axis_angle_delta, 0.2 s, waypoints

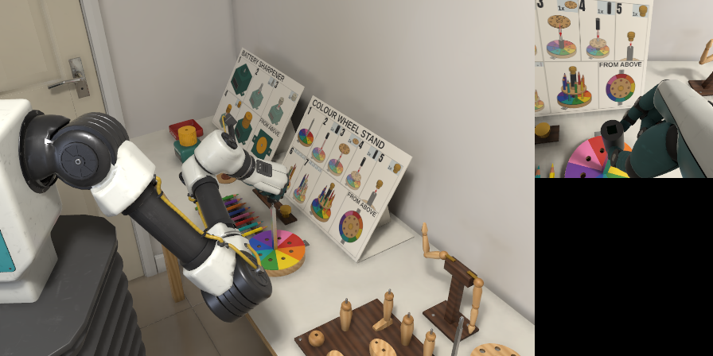R 365 -443 1008, 42 1 -91, 1 -100 0, 9, tips 15 30 124, 16 64 125, 7 44 67, -10 42 59, -22 40 54. Base. Camera -695 -482 1746, 83 4 -55, 1 -100 -5

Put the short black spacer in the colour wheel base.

position: -0.8 0.2 -0.2; rotation: -0.03 -0.99 -0.13 12.9; gripper: 0.0; thumb: 0.0 0.4 -0.1; index: 0.1 -0.5 -0.1; middle: 0.0 0.0 -0.1; ring: 0.0 0.0 -0.1; little: 0.1 0.1 -0.1
base: 0.0 0.0 0.1
